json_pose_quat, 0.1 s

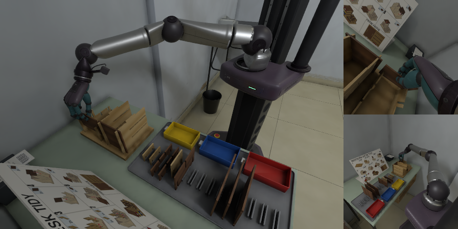R 742 -257 129, 1 4 -100, 90 44 3, 0, tips 15 40 124, 20 56 125, 4 55 124, -10 40 66, -21 39 60. Base. Camera 767 361 558, -44 -61 -66, -79 61 -5
{"arm": {"position": [0.742, -0.257, 0.129], "rotation": [0.006, -0.528, -0.849, -0.021], "gripper": 0.000, "thumb": [0.015, 0.040, 0.124], "index": [0.020, 0.056, 0.125], "middle": [0.004, 0.055, 0.124], "ring": [-0.010, 0.040, 0.066], "little": [-0.021, 0.039, 0.060]}, "base": [0.000, 0.000, 0.000]}

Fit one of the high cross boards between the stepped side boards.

{"arm": {"position": [0.744, -0.257, 0.128], "thumb": [0.016, 0.054, 0.119], "index": [0.020, 0.050, 0.123], "middle": [0.004, 0.049, 0.121], "ring": [-0.010, 0.041, 0.066]}}
